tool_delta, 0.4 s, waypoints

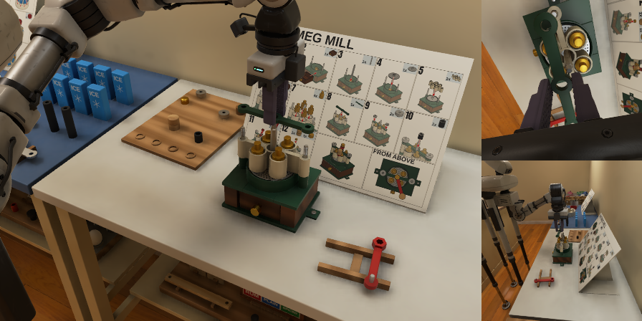R 53 431 713, 0 100 0, 54 0 84, 24. Base. Camera 645, -1 60 80, 100 1 0

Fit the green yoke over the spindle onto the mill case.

R506511519500500493476 B500500500
